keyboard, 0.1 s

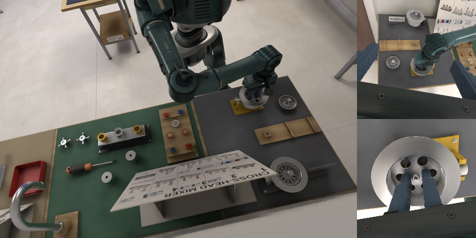R 239 693 462, -1 100 -2, -96 -2 -27, 18. L 330 330 606, -7 58 -81, -100 -1 8, 110. Base. Camera 763, -10 88 47, 99 11 0

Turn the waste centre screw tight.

R> q13
